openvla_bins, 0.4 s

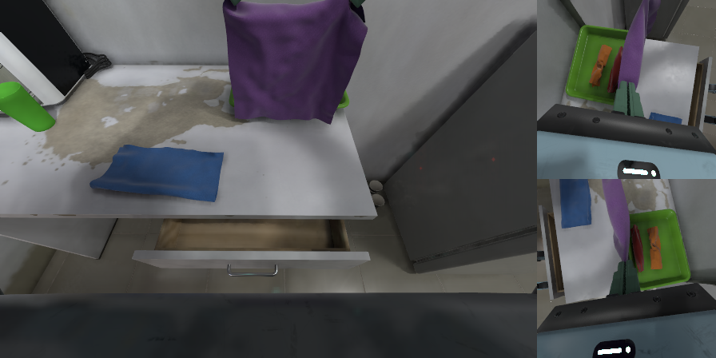R 147 -300 309, -56 30 77, 0 -93 37, 2. L -55 -304 309, 56 29 77, 0 93 -36, 2. Base. Head 0 57. Camera 499, 0 -54 -84

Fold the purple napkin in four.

129 151 134 130 127 129 9 126 151 134 128 129 127 9 128 128 128 128 128
